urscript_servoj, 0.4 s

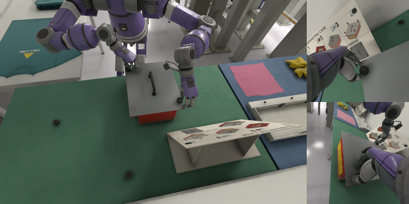R joints 102 23 -79 124 62 -70 29, 361 101 123, -1 0 -100, 32 95 0, 30, tips 16 24 124, 24 69 125, 6 69 125, -10 41 65. L joints 86 69 -54 102 49 -76 57, 559 394 122, 0 0 -100, -90 -44 0, 27, tips 11 -27 124, 24 -68 125, 6 -69 125, -10 -40 66. Torso joints 401. Base. Camera 965 263 731, -54 -2 -84, -8 100 2
servoj([1.7748, 0.3952, -1.3741, 2.1701, 1.0900, -1.2173, 0.5120]) # right
rq_move(175) # right
set_thumb([0.016, 0.024, 0.124]) # right
set_index([0.024, 0.069, 0.125]) # right
set_middle([0.006, 0.069, 0.125]) # right
set_ring([-0.010, 0.041, 0.065]) # right
servoj([1.5076, 1.2007, -0.9476, 1.7817, 0.8638, -1.3303, 0.9922]) # left
rq_move(183) # left
set_thumb([0.011, -0.027, 0.124]) # left
set_index([0.024, -0.068, 0.125]) # left
set_middle([0.006, -0.069, 0.125]) # left
set_ring([-0.010, -0.040, 0.066]) # left
set_torso([0.401])
set_base([0.000, 0.000, 0.0000])

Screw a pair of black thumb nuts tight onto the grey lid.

servoj([1.7697, 0.4108, -1.3741, 2.1932, 1.0845, -1.2193, 0.5188]) # right
rq_move(176) # right
set_thumb([0.015, 0.024, 0.124]) # right
set_index([0.023, 0.068, 0.125]) # right
servoj([1.4964, 1.2178, -0.9465, 1.8100, 0.8626, -1.3302, 1.0088]) # left
rq_move(187) # left
set_thumb([0.016, -0.028, 0.124]) # left
set_index([0.024, -0.070, 0.126]) # left
set_middle([0.006, -0.069, 0.126]) # left
set_base([0.000, 0.000, -0.0001])
